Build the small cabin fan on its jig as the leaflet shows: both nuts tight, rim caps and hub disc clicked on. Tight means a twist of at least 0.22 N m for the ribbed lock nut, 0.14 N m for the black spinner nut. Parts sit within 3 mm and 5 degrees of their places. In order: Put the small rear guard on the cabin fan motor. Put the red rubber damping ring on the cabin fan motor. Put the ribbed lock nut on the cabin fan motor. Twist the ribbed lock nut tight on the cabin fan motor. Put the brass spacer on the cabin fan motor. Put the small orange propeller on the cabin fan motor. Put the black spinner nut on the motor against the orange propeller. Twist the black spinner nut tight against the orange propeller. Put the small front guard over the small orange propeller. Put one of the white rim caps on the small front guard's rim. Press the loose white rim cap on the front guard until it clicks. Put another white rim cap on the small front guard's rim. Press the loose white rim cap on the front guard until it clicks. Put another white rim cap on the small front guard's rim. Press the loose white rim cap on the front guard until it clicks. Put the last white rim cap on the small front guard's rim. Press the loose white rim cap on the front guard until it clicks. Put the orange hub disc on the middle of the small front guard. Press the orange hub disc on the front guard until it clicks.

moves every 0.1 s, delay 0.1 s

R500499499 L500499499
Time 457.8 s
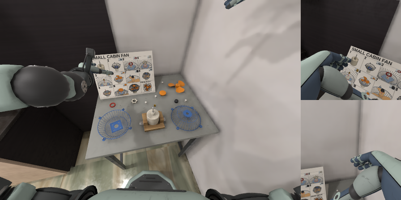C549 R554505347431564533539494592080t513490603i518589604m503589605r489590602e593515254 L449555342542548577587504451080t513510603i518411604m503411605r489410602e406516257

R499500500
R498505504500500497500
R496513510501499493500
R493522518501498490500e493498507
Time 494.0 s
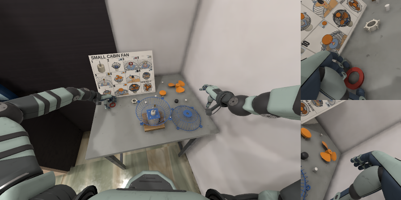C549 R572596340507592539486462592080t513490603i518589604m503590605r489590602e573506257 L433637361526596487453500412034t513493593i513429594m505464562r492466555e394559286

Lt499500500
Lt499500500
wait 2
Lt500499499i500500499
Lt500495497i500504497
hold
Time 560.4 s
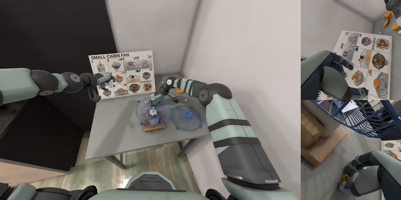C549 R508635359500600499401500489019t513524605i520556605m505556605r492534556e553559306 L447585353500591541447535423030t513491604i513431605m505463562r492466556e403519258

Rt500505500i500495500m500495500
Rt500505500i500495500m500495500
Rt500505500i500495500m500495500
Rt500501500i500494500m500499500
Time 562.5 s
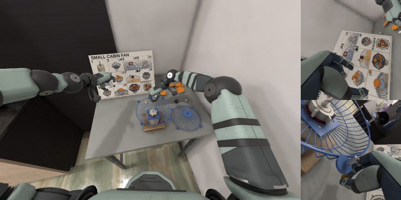C549 R506621359499600501401499490007t513530604i520549605m505550605r492535549e553551303 L447585353500591541447535423030t513491604i513431605m505463562r492466556e403519258

R484450490505499502500
R488452483504500502500
R497458473501500501500
R506466463496500499500r500501499
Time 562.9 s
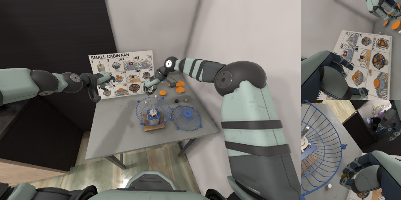C549 R499600354496600507401497489007t513530604i520549605m505550605r492535549e552536297 L447585353501591541447535423030t513491604i513431605m505463562r492466556e403519258

R512475459494500498500t500509497i499495498
R513484459494500497500t500510497m500494497
R511493463496500498500
R507500467498499499500
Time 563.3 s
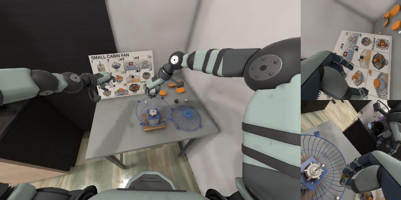C549 R503591338499600500401499489006t513530604i520549605m506549605r492536548e554521286 L447585353500591541447535423030t513491604i513431605m505463562r492466556e403519259

R503506475r500500499
R501508482499500500500
R501506490
hold
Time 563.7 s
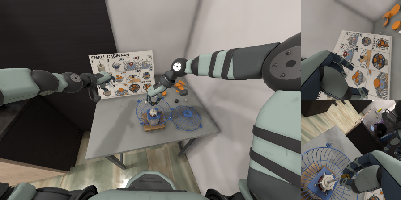C549 R505594328500600498401499489006t513530605i520549605m506549605r492536547e553515279 L447585353500591541447535423030t513491604i513432605m505463562r492466556e403519259

hold
hold
R500505500
R499509500
R500507500
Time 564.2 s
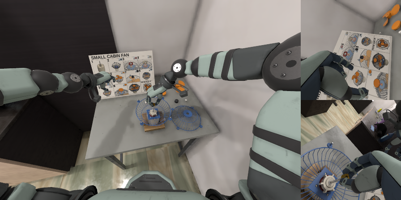C549 R504595328500600498401499489006t513530605i520549605m506549605r492536547e552516280 L447585353500591541447535423030t513491604i513431605m505463562r492466556e403519259

hold
R501500499
hold
hold
R501500499
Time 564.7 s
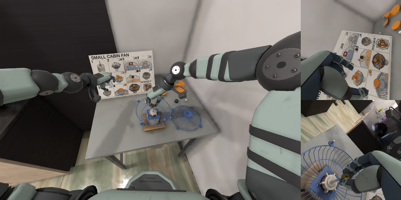C549 R504597328500600498401499489006t513530605i520549605m506549605r492536547e552516280 L447585353500591541447535423030t513491604i513431605m505463562r492466556e403519259

R501501499
R501503499
R501504499
R501505499
R501505499
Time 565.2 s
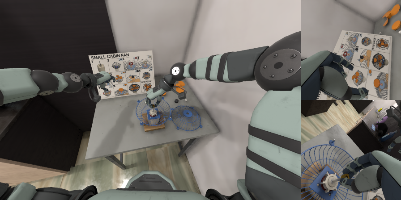C549 R504598329500600498401499489006t513530605i520549605m506549605r492536547e552517280 L447585353500591541447535423030t513491604i513431605m505463562r492466556e403519259

R501505499
R501505499
R501505499
R501505498
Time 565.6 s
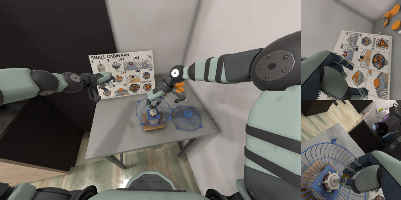C549 R504600329500600498401499489006t513530605i520549605m506549605r492536547e551517281 L447585353500591541447535423030t513491604i513431605m505463562r492466556e403519259

R501505498
R501505499
R501506499
R501506499
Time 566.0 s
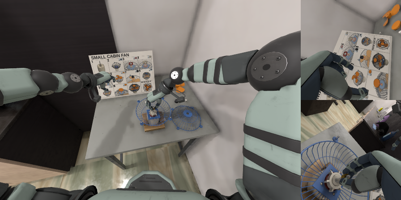C549 R504603328500600498401500489006t513530605i520549605m506549605r492536547e551518282 L447585353500591541447535423030t513491604i513431605m505463562r492466556e403519259

R501505498
R501504498
R501505499
R501505499
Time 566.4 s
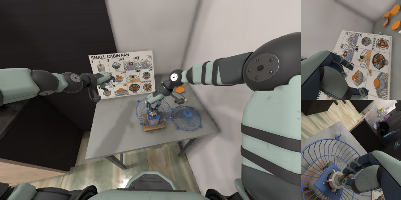C549 R504605328500600498401500489006t513530605i519549605m506549605r492536547e550519283 L447585353500591541447535423030t513491604i513431605m505463562r492466556e403519259

R501505499t500508498i500497500m499496499
R501505499r500500501
R501505499i500497499
R501505499m500496498
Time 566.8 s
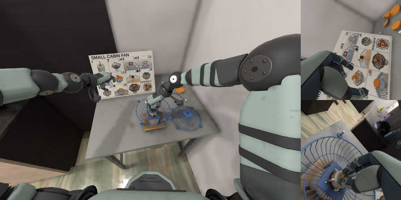C549 R504608329500600498401500489007t513530605i520549606m505549606r492536547e550520284 L447585353500591541447535423030t513491604i513431605m505463562r492466556e403519259

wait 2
Rt501509497i499497499m500496498
Rt501510497i499496499m500495498
Rt501508497i499497499m500496498
Rt500503500i500499500m500499500
Rt500499500i500501500m500501500
hold
Rt500499500i500501500m500501500
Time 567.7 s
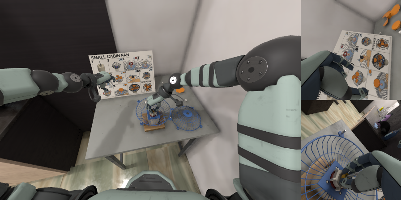C549 R504609329500600498401499489008t513529605i520549605m505550605r492536548e549521285 L447585353500591541447535423030t513491604i513431605m505463562r492466556e403519259

Rt500499500i500501500m500501500
Rt500497500i500503500m500503500
hold
Ri500501500m500503501
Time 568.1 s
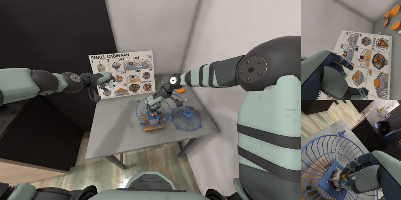C549 R504609329500600498401500489011t513527605i520551605m505551605r492536548e549521285 L447585353500591541447535423030t513491604i513431605m505463562r492466556e403519259

hold
R500498499i500501500m500502501
R500493499t500496500i500504500m500506500r500499503
R501486499t500495500i500505500m500506500r500499504
